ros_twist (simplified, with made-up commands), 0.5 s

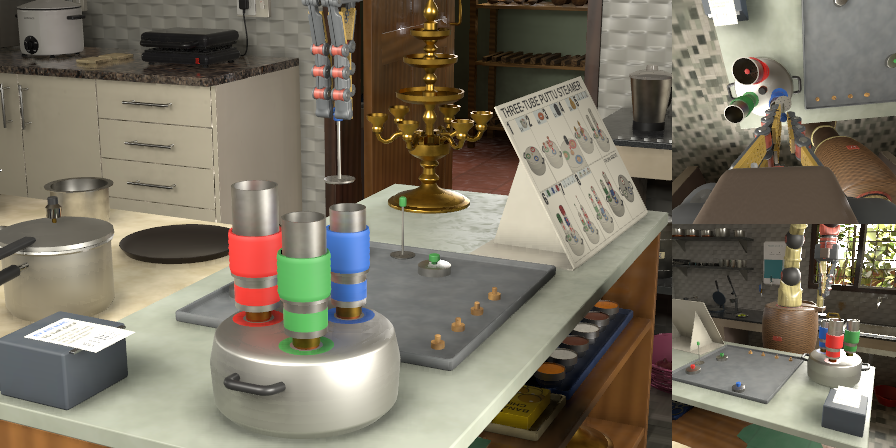R 534 373 362, 0 -1 -100, 1 -100 1, 9. Base. Camera -153 1505 571, 50 -82 -26, -85 -52 -1

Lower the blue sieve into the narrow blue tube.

twist: {linear: {x: -0.027, y: 0.024, z: -0.029}, angular: {x: 0.00, y: 0.00, z: 0.00}}
gripper: {position: 0.007}
cmd_vel: {linear: {x: 0.000, y: 0.000}, angular: {z: 0.000}}
